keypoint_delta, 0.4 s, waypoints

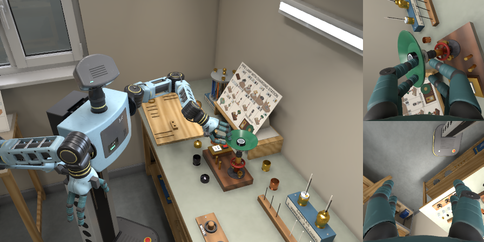R -279 752 600, 0 100 0, 37 0 93, 112, tips 19 -66 131, 19 66 131, -19 66 131, -19 -66 131. L 215 920 1111, 77 62 -15, -60 79 13, 19, tips 19 18 131, 19 -18 131, -19 -18 131, -19 18 130. Base. Camera 1175, 0 59 80, 100 0 0

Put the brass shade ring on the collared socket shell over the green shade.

R499500500501500500501500500 L466469507504496500498503501t500500500i500500500m500500500r500501500 B500500500
